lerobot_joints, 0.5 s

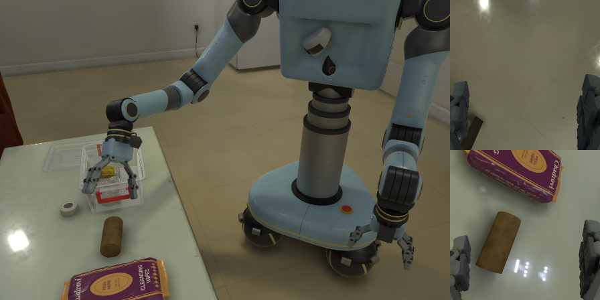R joints 31 31 83 50 -60 102, 661 -398 554, 65 25 -72, 74 -41 53, 104. L joints 29 0 93 0 -115 0, 473 241 468, -16 0 -99, 0 100 0, 104. Torso joints 163. Camera 1190 190 1124, -77 -38 -51, -44 90 -1
{"right_j1.pos": 31.2, "right_j2.pos": 31.5, "right_j3.pos": 82.9, "right_j4.pos": 50.5, "right_j5.pos": -60.4, "right_j6.pos": 102.0, "right_grip.pos": 100, "left_j1.pos": 28.6, "left_j2.pos": 0.0, "left_j3.pos": 92.6, "left_j4.pos": 0.1, "left_j5.pos": -115.4, "left_j6.pos": 0.0, "left_grip.pos": 100, "t1.pos": 163.2}

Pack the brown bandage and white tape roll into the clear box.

{"right_j1.pos": 37.8, "right_j2.pos": 27.6, "right_j3.pos": 66.7, "right_j4.pos": 52.0, "right_j5.pos": -61.6, "right_j6.pos": 121.9, "right_grip.pos": 100, "left_j1.pos": 28.6, "left_j2.pos": 0.0, "left_j3.pos": 92.6, "left_j4.pos": 0.1, "left_j5.pos": -115.4, "left_j6.pos": 0.0, "left_grip.pos": 100, "t1.pos": 163.2}
